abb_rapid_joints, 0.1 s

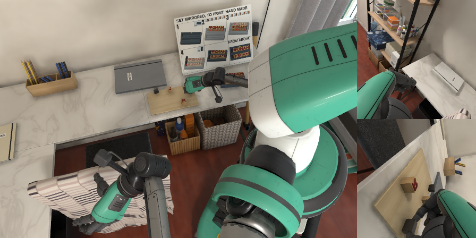R joints 2 37 -3 114 28 -52 -38, 516 -315 32, 41 -41 -81, 71 71 0, 10, tips 15 29 124, 15 64 125, 7 44 72, -10 40 64, -21 39 58. L joints 49 100 -16 144 -119 104 -13, 410 394 378, 80 6 -60, 23 -95 22, 96, tips 15 12 123, 21 -106 124, 4 -106 125, -13 -107 122, -28 -104 102. Torso joints 230. Base. Camera 91 424 981, 33 -47 -81, -86 -51 -5
T_ROB_R: MoveAbsJ [1.6,36.7,-3.2,114.0,27.6,-52.4,-38.2], vmax, fine, tool0;
T_ROB_R: g_MoveTo 9.8;
T_ROB_R: Set_thumb [15.0,29.0,124.2];
T_ROB_R: Set_index [15.5,63.5,125.3];
T_ROB_R: Set_middle [6.7,44.1,72.4];
T_ROB_R: Set_ring [-9.7,40.3,64.1];
T_ROB_R: Set_little [-21.2,39.3,58.4];
T_ROB_L: MoveAbsJ [48.5,100.4,-16.3,143.5,-118.5,103.7,-12.8], vmax, fine, tool0;
T_ROB_L: g_MoveTo 96.0;
T_ROB_L: Set_thumb [15.0,12.0,123.1];
T_ROB_L: Set_index [21.1,-105.6,124.2];
T_ROB_L: Set_middle [4.0,-106.2,125.3];
T_ROB_L: Set_ring [-12.6,-106.9,121.5];
T_ROB_L: Set_little [-28.1,-104.4,102.2];
Set_torso [230.2];
Set_base [0.0,0.0,0.0];

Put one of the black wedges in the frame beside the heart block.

T_ROB_R: MoveAbsJ [1.6,36.9,-3.0,114.4,27.7,-52.9,-38.0], vmax, fine, tool0;
T_ROB_R: g_MoveTo 0.0;
T_ROB_R: Set_thumb [15.9,40.6,121.0];
T_ROB_R: Set_index [17.0,52.4,121.7];
T_ROB_R: Set_middle [6.7,44.0,69.6];
T_ROB_R: Set_ring [-9.7,40.3,61.2];
T_ROB_R: Set_little [-20.4,39.9,56.0];
Set_base [0.0,0.1,0.0];
